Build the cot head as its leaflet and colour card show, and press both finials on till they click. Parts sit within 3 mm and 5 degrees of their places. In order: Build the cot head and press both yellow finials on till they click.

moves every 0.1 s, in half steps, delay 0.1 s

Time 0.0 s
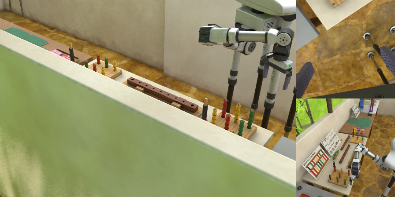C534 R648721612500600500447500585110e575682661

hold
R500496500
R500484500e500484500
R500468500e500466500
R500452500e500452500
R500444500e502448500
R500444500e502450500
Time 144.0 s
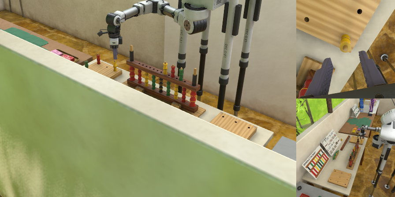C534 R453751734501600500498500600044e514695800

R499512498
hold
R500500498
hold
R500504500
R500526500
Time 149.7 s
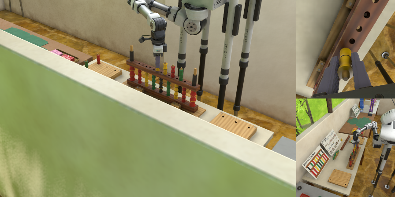C534 R514732673500600500498500600020e486670759

hold
hold
R500502500500500500524
hold
hold
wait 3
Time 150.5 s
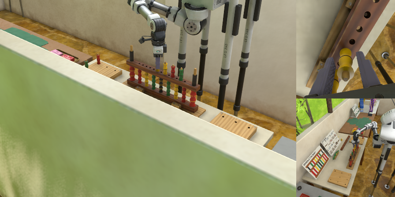C534 R514732673500600500498500600043e486671759

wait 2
R500492500
R500482500
R498464500
R498442501
R488430509
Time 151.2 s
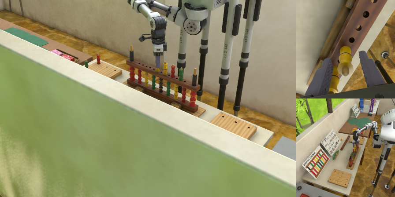C534 R514729673500600500498500600044e486669759

R468432521
R444444538
R424456552
R411468564
R408476569e538514566
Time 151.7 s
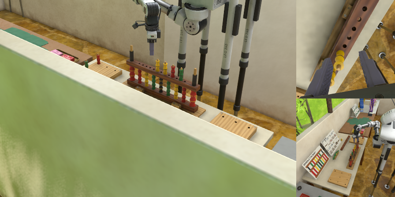C534 R504713680500600500499500600044e491668769

R409486571e551488565
R409492573e550486559
R411502576
R411512576e535510543
R412524576e538498540
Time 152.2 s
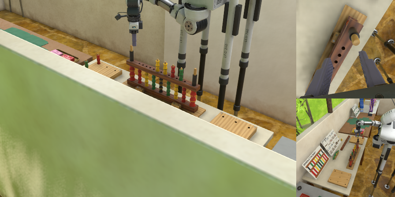C534 R481710698500600500499500600044e502669784

R416532577e533504534
R421540576
R421546576
R423548575
R425552575
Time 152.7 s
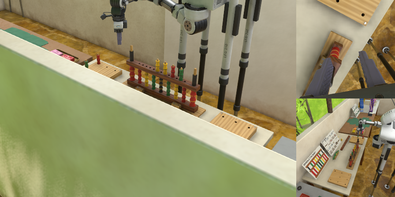C534 R460718718501600500498500600044e508674792

R427554575
R427556575
R429558574
R429558574
R432560572
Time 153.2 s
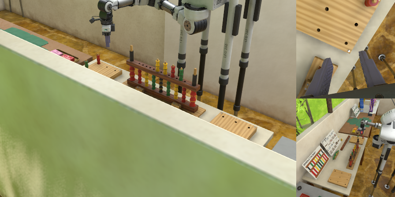C534 R442732737501600500498500600044e509683796

R432564570
R440568562
R449570550
R466562531
R482548514
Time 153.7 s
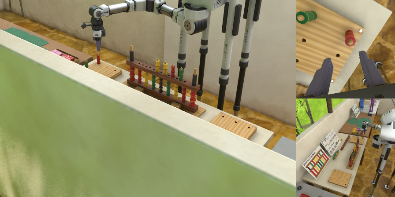C534 R427748754501600500498500600044e507691794

R493528503
hold
hold
hold
R500526498
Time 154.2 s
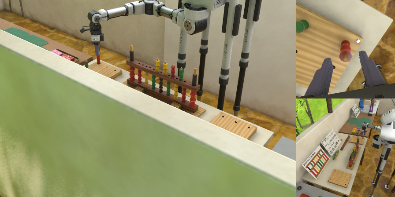C534 R425755756501600500498500600044e506694794

R500550498
R500564500
R500554502
R500534500
hold
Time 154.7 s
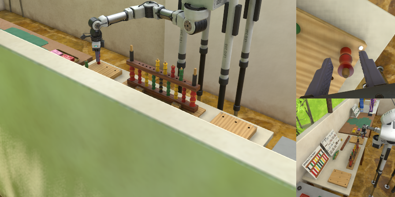C534 R425766756501600500498500600044e506699793

hold
R502500500500500500460
R502500500500500500460
R500500500500500500460
hold
R500500500500500500460
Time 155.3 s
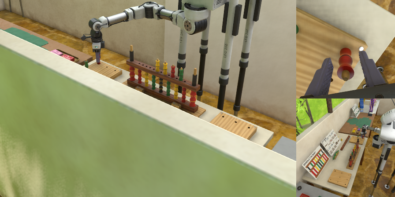C534 R425767756501600500498500600040e506700793

R500500500
hold
hold
R500498500
R500486500
R502472499
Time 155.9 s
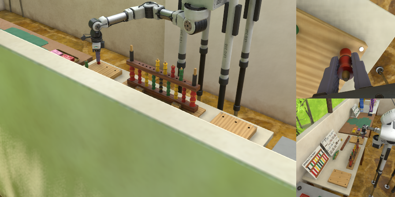C534 R425767756501600500498500600020e506700793

R512448493
R526430484
R550422469
R572426457
R584432446
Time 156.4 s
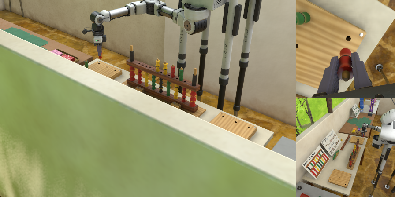C534 R430754753500600501499499600020e509693796

R589438443
R592442441
R594442442e524476514
R594444442
R594446442
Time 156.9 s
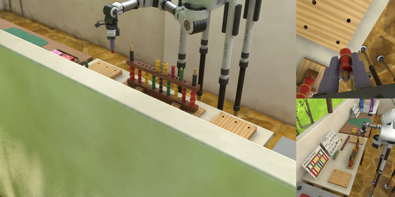C534 R452738739500600501499499600020e517685801

R594446440
R593446437
R592450433
R589454428
R585458419
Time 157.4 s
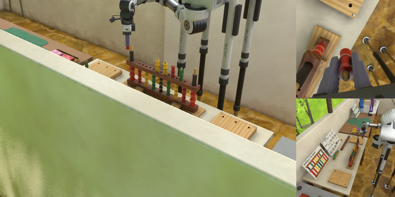C534 R475724724499600501499499600020e519677801

R578460411
R572468404
R565474398e444448432
R559482395e441446418
R556490394e431468408
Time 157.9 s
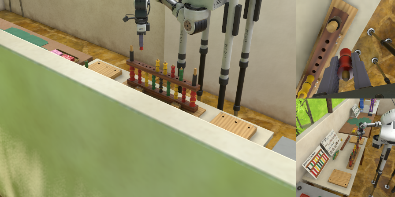C534 R494715702500600501499499600020e509665790

R546506408e427504415
R533520430e442516431
R517530461
R508530483
R503518495
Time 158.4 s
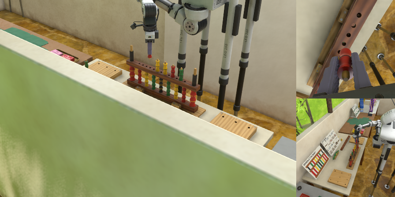C534 R503717682500600501499499600020e495663771

hold
hold
hold
R500520500
R500540500
R500546500
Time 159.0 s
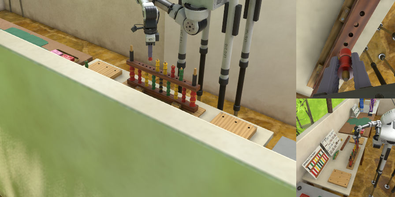C534 R504721681500600500499500600020e494664771

R500538500
R500528500
R500522500
R500518500
R500518500
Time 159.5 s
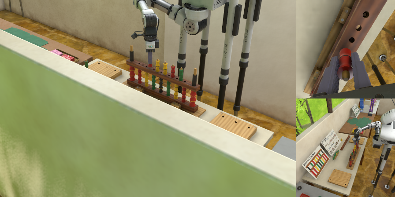C534 R504730681500600500498500600020e492668771

hold
R500504500
hold
hold
R500500500500500500524
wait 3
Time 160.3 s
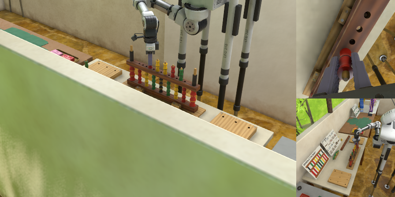C534 R504732681500600500498500600020e492669770

hold
hold
R500494500
R500484500
R500464500
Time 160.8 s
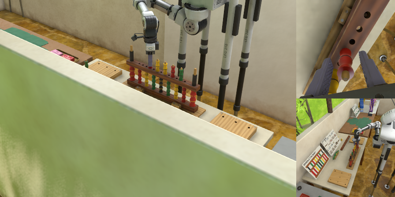C534 R504732681500600500498500600044e492669770

R498444500
R485436501
R467444502
R439462506
R411480510
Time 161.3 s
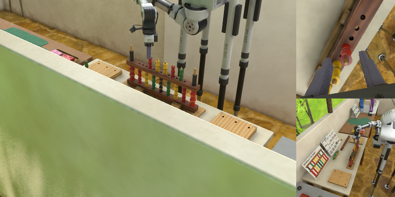C534 R501719681500600500499500600044e494665771

R394496516e502512511
R387506525
R389514536
R393520543
R398526550
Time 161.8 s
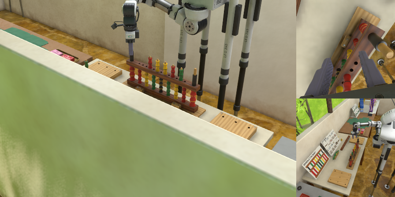C534 R476718687501600500499500600044e494669774

R402532557
R407536565
R410536567
R412536568
R414540570
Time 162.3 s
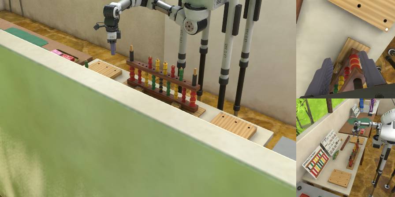C534 R452726701501600500498500600044e496676779

R414540570
R414540570
R414540568
R414544568
R415546566
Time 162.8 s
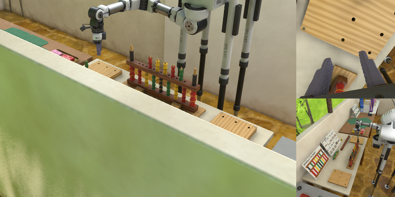C534 R431736719501600500499500600044e495683781

R415548566
R425554558
R438560547
R460556532
R478544513
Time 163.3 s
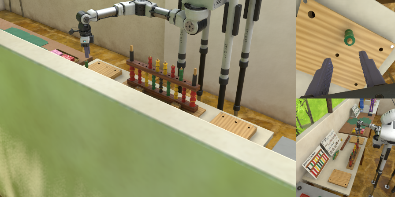C534 R412748735501600500499500600044e491690776

R493526503
R499512498
hold
hold
hold
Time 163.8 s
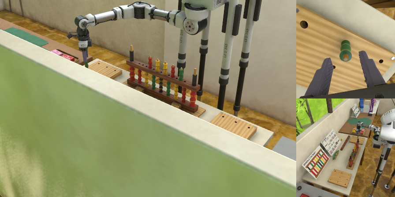C534 R409755736501600501498499600044e490693775

R500524500
R500550500
R500564500
R500556500
R500534500
hold
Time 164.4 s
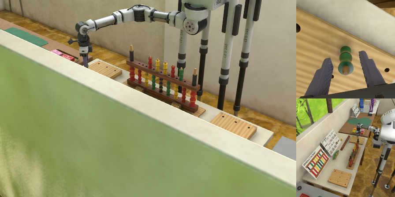C534 R409765737501600501498499600044e490698774

hold
R500498500500500500460
R500500500500500500460
R500500500500500500460
hold
R500500500500500500467
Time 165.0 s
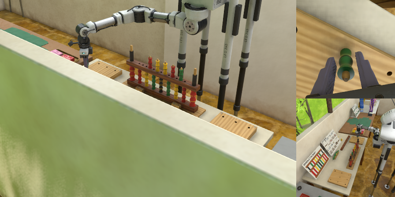C534 R409767736501600501498499600026e490699774

hold
R500498500
R500488500
R502474500
R507452496
